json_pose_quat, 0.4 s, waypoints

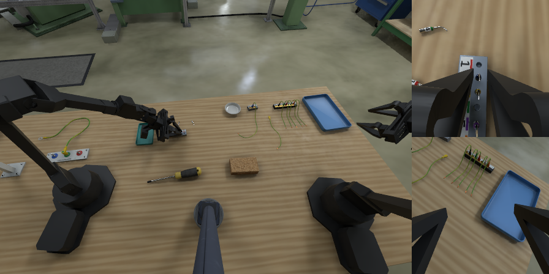R 312 -531 999, 63 38 -67, 69 -67 27, 66. L 332 148 824, 12 -62 -78, -98 -22 3, 14. Camera -90 4 1455, 54 3 -84, 6 -100 0
{"right": {"position": [0.312, -0.531, 0.999], "rotation": [0.033, -0.822, -0.402, -0.402], "gripper": 0.066}, "left": {"position": [0.332, 0.148, 0.824], "rotation": [0.219, 0.738, -0.586, 0.252], "gripper": 0.014}}

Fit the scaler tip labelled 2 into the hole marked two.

{"right": {"rotation": [0.034, -0.822, -0.401, -0.403]}, "left": {"position": [0.333, 0.149, 0.829], "rotation": [0.212, 0.739, -0.584, 0.259], "gripper": 0.015}}
